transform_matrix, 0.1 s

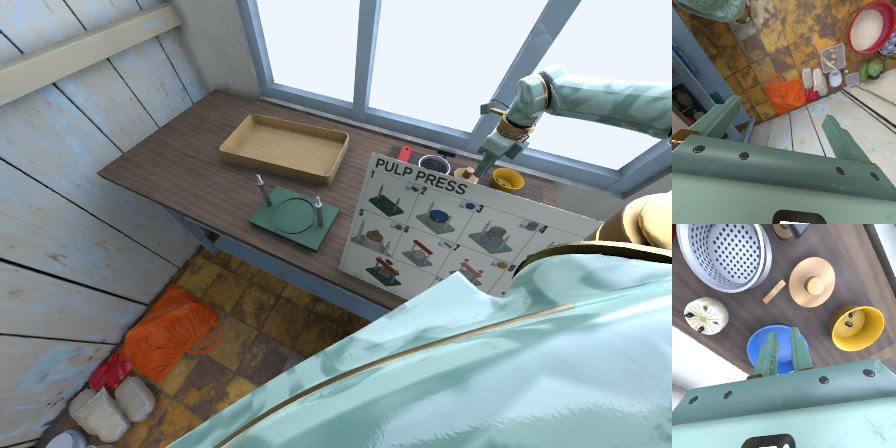R 362 -599 111, 0 0 -100, 13 -99 0, 17. L 326 553 330, 0 0 -100, 0 100 0, 110. Base. Head -28 58. Camera 153 -32 556, 47 -25 -85, -47 -88 0
right matrix: 0.992 0.128 -0.004 0.362 0.128 -0.992 0.001 -0.599 -0.003 -0.001 -1.000 0.111; gripper: 0.017
left matrix: -1.000 0.000 -0.003 0.326 0.000 1.000 0.000 0.553 0.003 0.000 -1.000 0.330; gripper: 0.110
base: 0.000 0.000 0.000
head: -0.490 1.012

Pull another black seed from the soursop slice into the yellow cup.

right matrix: 0.991 -0.134 -0.008 0.373 -0.134 -0.991 0.002 -0.539 -0.009 -0.001 -1.000 0.103
left matrix: -1.000 0.000 -0.003 0.326 0.000 1.000 -0.001 0.553 0.003 -0.001 -1.000 0.330
head: -0.487 1.012
